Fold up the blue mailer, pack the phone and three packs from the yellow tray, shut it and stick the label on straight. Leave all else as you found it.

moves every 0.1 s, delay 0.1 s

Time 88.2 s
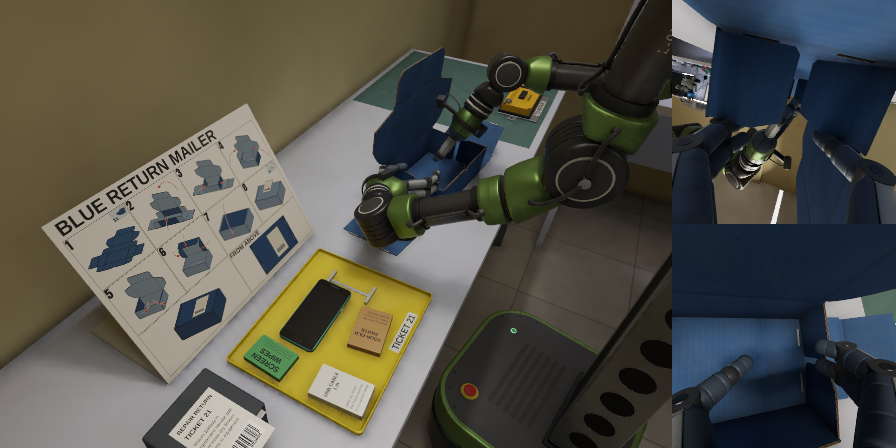C542 R568647494482585550555466576065t500458641i512540642m488541643e670586459 L544645458568512572427512567069t500541646i512454646m488455647e584586381

R541481575476504516500 Lt500514500
R540489572472505523500i500501500 Lt500514499i500500501
R538497570471505530500
R537506569472506534500 Lt500513498
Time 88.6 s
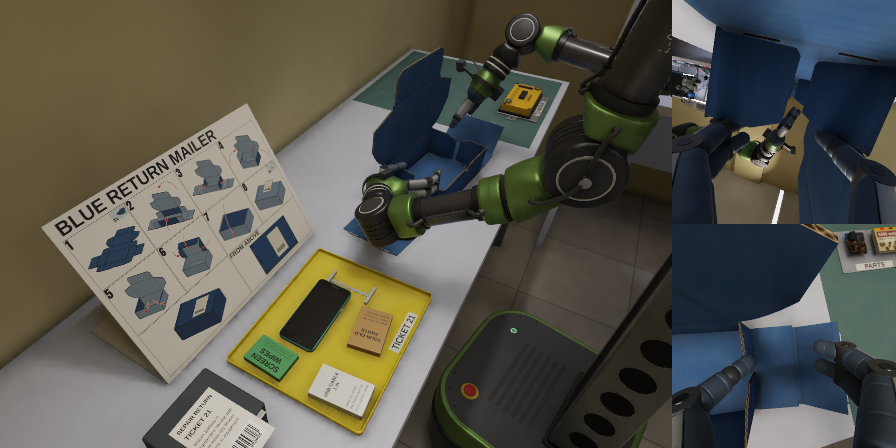C542 R581640517474591532560489579062t500460640i512539642m488540643e670586456 L545645458568512572427512567073t500544646i512454646m488455647e584586381

R535516565477505537500
R532525559484505537500 Lt500512498
R528528550490505535500 Lt500512498
R519521534495504525500
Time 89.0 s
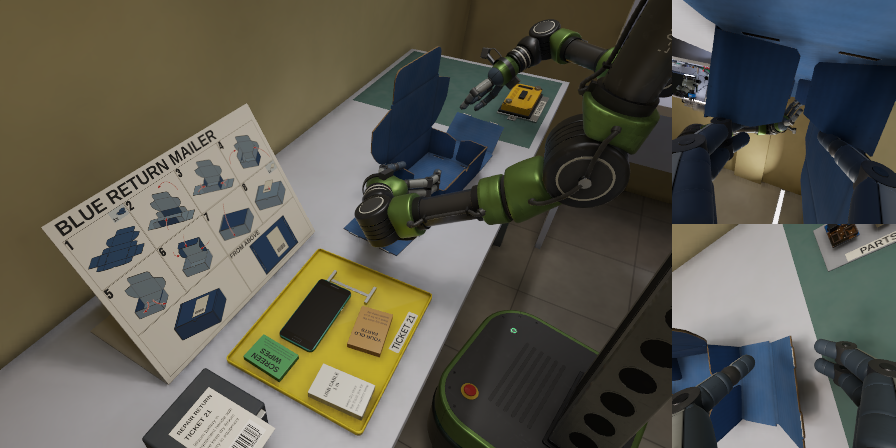C542 R591643537441581509559534573062t500460640i512540642m488540643e663586466 L545645458568512572427512567075t500546646i512454647m488455647e584586381

R510512519
Li500500499
hold
hold
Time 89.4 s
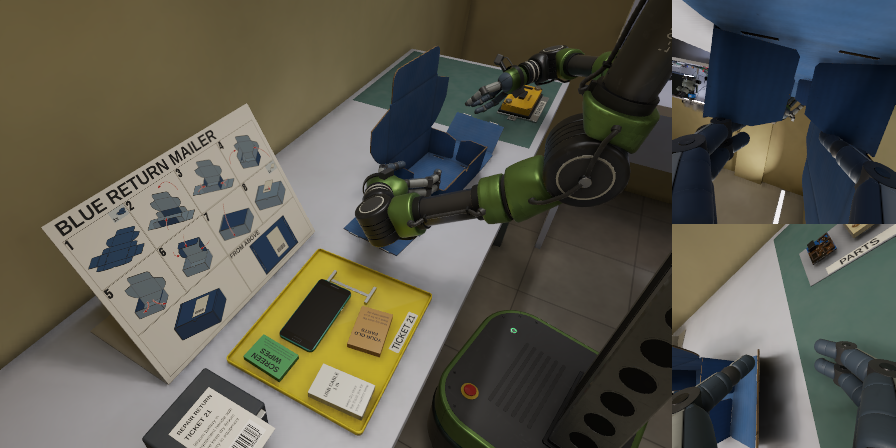C542 R596648546425566508552550569063t500460640i512540642m488540643e662585476 L545645458568512572427511567076t500548645i512454647m488455647e584586381

Lt500510499
hold
hold
R499512500502500497500t500504499i500497500m500497500
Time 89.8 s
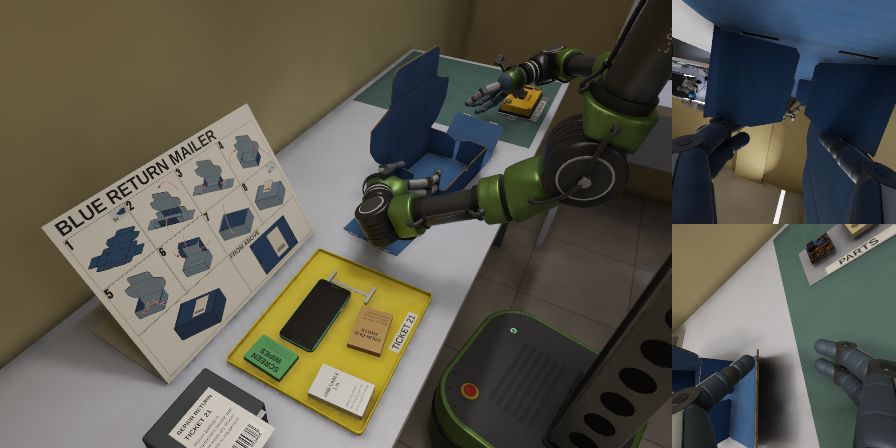C542 R596648546425566508552550569063t500460640i512540642m488540643e662585476 L545645458568512572427511567076t500548645i512454646m488455647e584586381

R498523500504500496500t500510498i500492499m500492499
R498532499506501494500t500515496i500488498m500488498 Lt500509500
R496533497506501494500t500513496i500490498m500489498 Li500500501
R488524487502501497500t500494500i500504500m500504500
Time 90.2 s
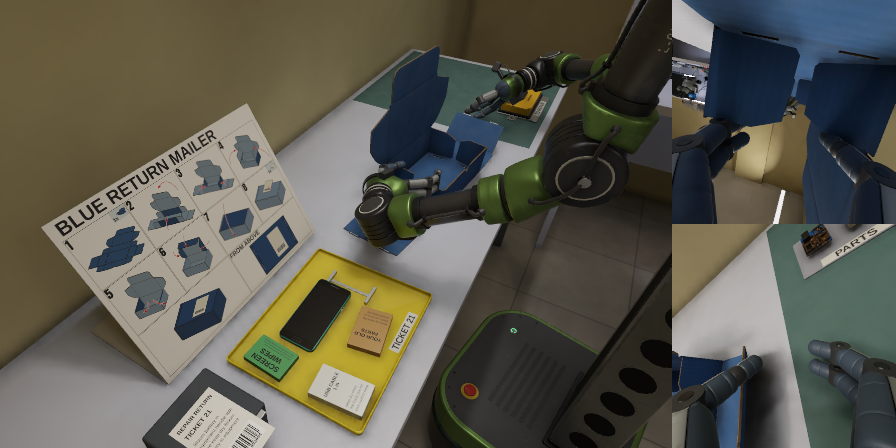C542 R596655545428569511554545571043t500471638i512531641m488532641e661585477 L545645458568512572427511567076t500548645i512454646m488455647e584586381

R479513475496500503500t500495499i500503499m500504499
R474502468486500511500t500487501i500508499m500509498
R473497465478500517500t500490500i500505498 Li500501500
R472494465473500521500t500491501 Lt500503500m500501500
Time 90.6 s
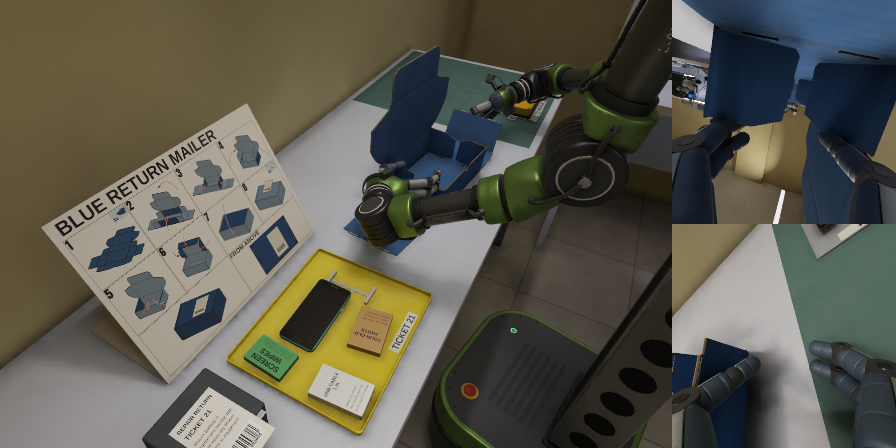C542 R590658538425566508552551568053t500465637i512535640m488535640e661585476 L545645458568512572427511567076t500548646i512454647m488455647e584586381

R470493464473500521500t500494500m500503499 Lt500500499
R468492460477500518500m500503499
R466489457483500513500 Lt500501500i500501500
R465484455491500506500 Lt500503500
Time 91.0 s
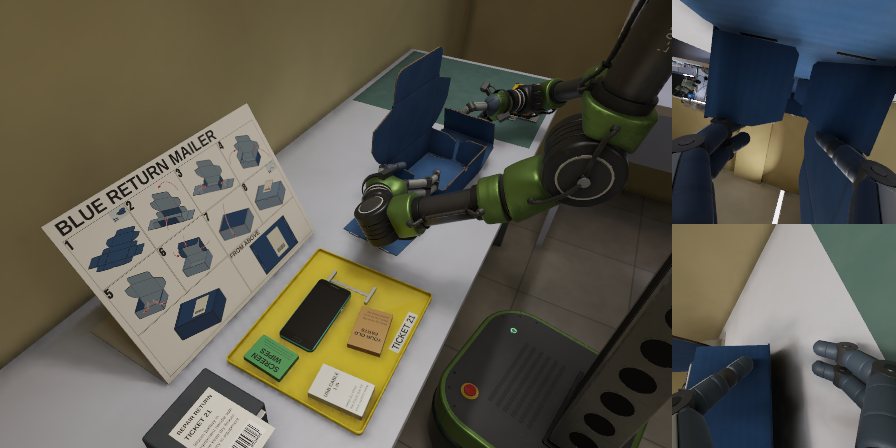C542 R581655527413549492539577551061t500459637i512538639m488537638e658584480 L544645458568512572427512567071t500542645i512454647m488455647e584586381

R464478454499500500500t500500501m500503501
R464478453509500493500m500500501
R464482454516500489500t500502501
R471488462516500489500t500502500m500498500
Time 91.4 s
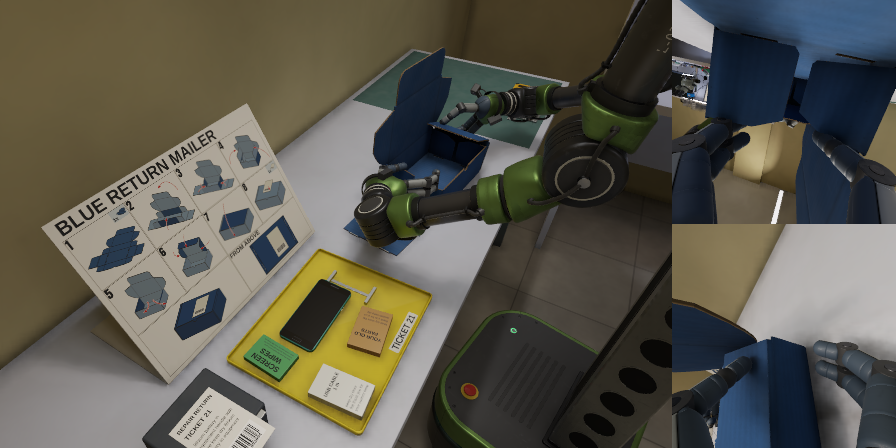C542 R570649513414550492540577550064t500458638i512538639m488540639e661586468 L544645458568512572427512567068t500540645i512455647m488455647e584586381

R480493474512500492500t500503500
R489497486 Li500499500
R494501493504500497500t500503500
R495506494510500492500m500493500
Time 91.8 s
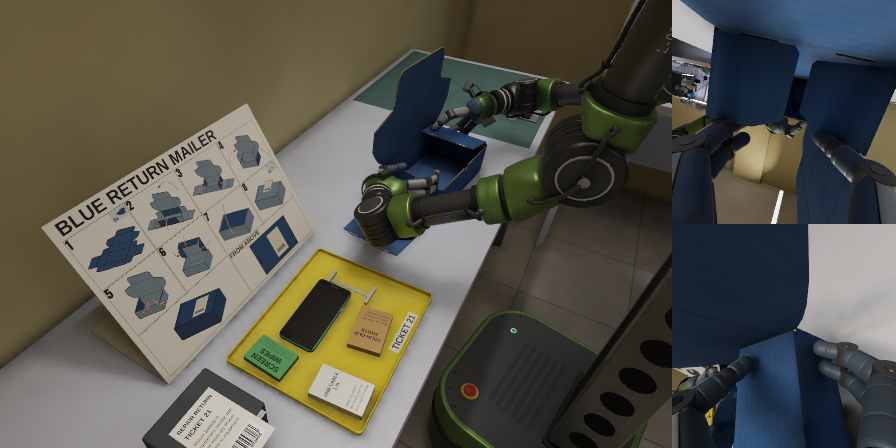C542 R564647505419558499546565560064t500460638i512538639m488543639e667586458 L544645458568512572427512567068t500540645i512455647m488455647e584586381

R494510494518500486500t500505494i500496494m500494500
R494515495523500482500t500506499i500496500m500491500
R494520497523500482500t500504500
R495522500520500484500
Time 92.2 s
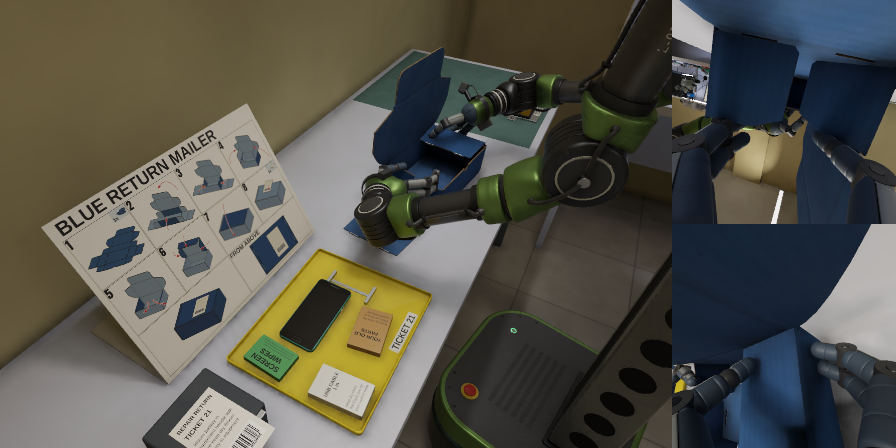C542 R563650504428568511554546570056t500465635i512535636m488541638e670586456 L544645458568512573426512567068t500540645i512455647m488455647e584586381

R496523503517500487500
R499519505512500491500
R501515506t500502500i500498499m500495499
R502511506504500496500t500503499
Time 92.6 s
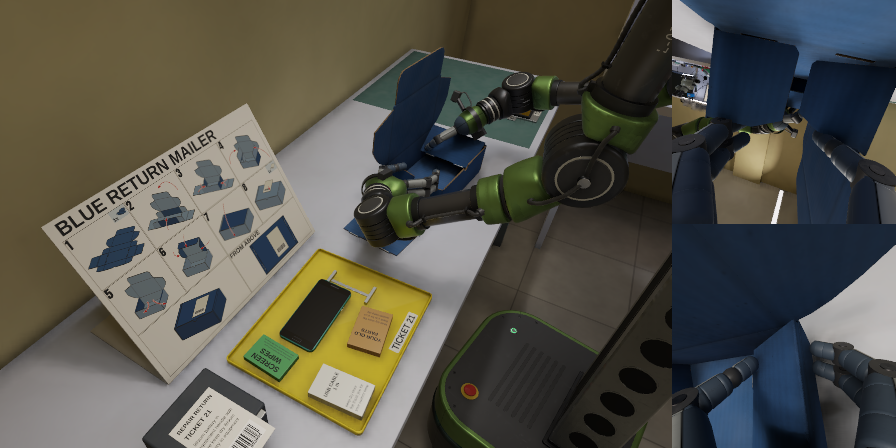C542 R563656504437574524559525577052t500465637i512534638m488536639e671586456 L544645458568512572426512567068t500540645i512455647m488455647e584586381

R503510506504500496500
R505511507506500495500i500499499
R506513507507500494500t500502499i500499499m500499499
R505514506507500494500t500502499i500498499m500498499
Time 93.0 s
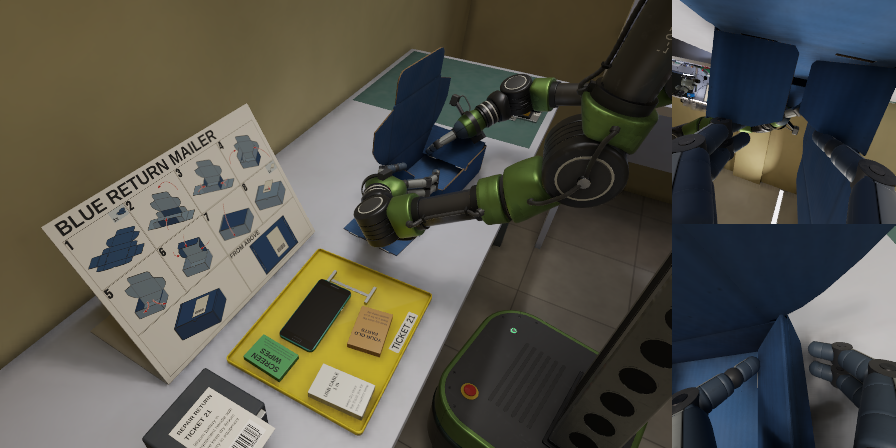C542 R564659506440575528560519578048t500467636i512532637m488533638e670586457 L544645458568512572427512567068t500540645i512455647m488455647e584586381

R504515503t500503499i500498499m500498499
R503517502504499498500t500504498m500497498
R502519502504499499500t500505498i500498499
R502520501505499499500t500505498i500498499m500497499
